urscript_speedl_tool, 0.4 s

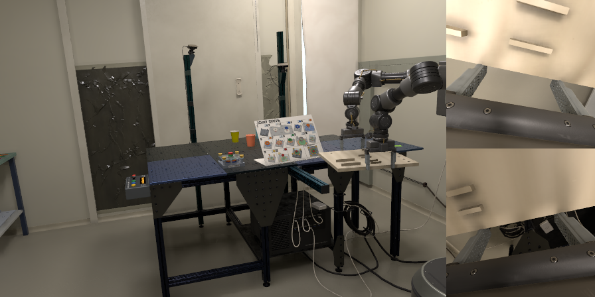R 688 464 1954, 0 100 2, -100 0 0, 102. L 686 463 1584, 1 100 -2, 100 -1 0, 102. Base. Camera 574, -1 20 98, 100 7 0

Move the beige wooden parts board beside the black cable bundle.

speedl(in_tool([-0.001, -0.001, 0.000, 0.00, 0.00, 0.00]), a=5) # right
rq_move(18) # right
speedl(in_tool([0.001, 0.001, 0.001, 0.00, 0.00, 0.00]), a=5) # left
rq_move(18) # left
set_base([0.000, 0.000, -0.658])
